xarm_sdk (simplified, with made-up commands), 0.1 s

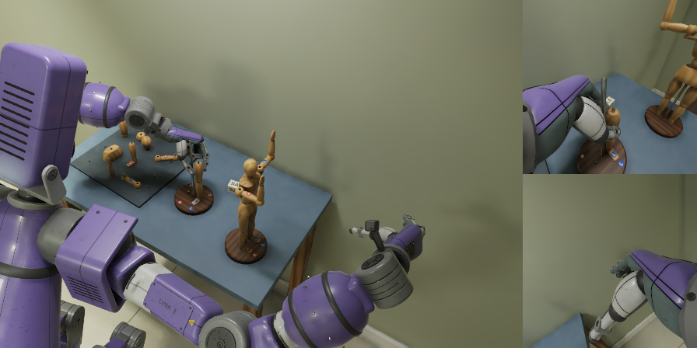R 311 -695 359, 67 47 -57, 57 -82 0, 96, tips 15 -12 123, 21 106 124, 4 106 125, -13 107 122. L 508 -192 147, -37 -45 -81, -77 64 0, 10, tips 16 -29 124, 15 -63 125, 7 -45 62, -10 -43 56. Base. Camera -340 -616 1094, 68 19 -71, 33 -94 6
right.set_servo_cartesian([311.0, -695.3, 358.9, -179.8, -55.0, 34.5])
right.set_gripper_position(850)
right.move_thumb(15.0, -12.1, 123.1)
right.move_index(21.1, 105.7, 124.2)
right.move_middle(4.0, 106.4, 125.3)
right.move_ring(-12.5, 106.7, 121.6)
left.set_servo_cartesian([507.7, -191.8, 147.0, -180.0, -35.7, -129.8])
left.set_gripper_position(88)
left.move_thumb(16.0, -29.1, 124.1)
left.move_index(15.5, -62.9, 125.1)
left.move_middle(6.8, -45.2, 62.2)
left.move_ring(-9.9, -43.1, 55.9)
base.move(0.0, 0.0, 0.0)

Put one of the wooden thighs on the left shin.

right.move_index(21.1, 105.6, 124.3)
right.move_ring(-12.6, 106.7, 121.6)
left.set_servo_cartesian([508.0, -192.0, 147.2, -179.9, -35.7, -129.8])
left.set_gripper_position(0)
left.move_thumb(17.0, -40.0, 121.1)
left.move_index(16.5, -52.9, 122.1)
left.move_ring(-9.9, -43.2, 55.9)
